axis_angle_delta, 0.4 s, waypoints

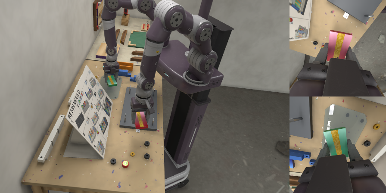R 313 -288 85, 0 -1 -100, 100 -9 0, 55. L 349 194 182, 0 0 -100, -97 25 0, 55. Base. Camera 744 835 922, -42 -66 -62, -88 46 11

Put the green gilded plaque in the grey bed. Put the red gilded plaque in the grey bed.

right position: -2.1 14.7 -0.4; rotation: 0.03 0.00 1.00 23.7; gripper: 4.5
left position: 0.0 0.1 0.0; rotation: -0.40 -0.39 0.83 0.1; gripper: 4.5
base: 0.0 0.0 0.0
